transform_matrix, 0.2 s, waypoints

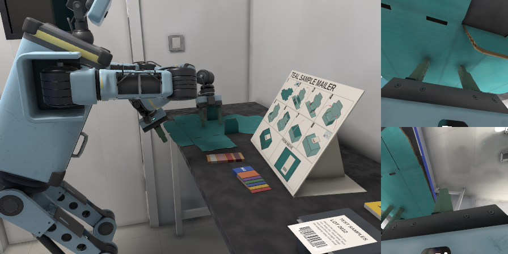R 381 54 823, 40 0 -91, -91 0 -40, 0. L 616 120 848, 0 -35 -94, 100 1 0, 70. Base. Camera 186 -1105 1235, 25 92 -30, 96 -27 -5
right matrix: -0.003 -0.914 0.405 0.381 -1.000 0.002 -0.004 0.054 0.002 -0.405 -0.914 0.823; gripper: 0.000
left matrix: -0.005 1.000 0.004 0.616 0.936 0.006 -0.352 0.120 -0.352 0.002 -0.936 0.848; gripper: 0.070
base: 0.000 0.000 0.000

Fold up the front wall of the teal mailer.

right matrix: -0.003 -0.904 0.429 0.397 -1.000 0.002 -0.004 0.052 0.003 -0.429 -0.904 0.808
left matrix: -0.002 1.000 0.005 0.616 0.936 0.004 -0.351 0.120 -0.351 0.004 -0.936 0.841
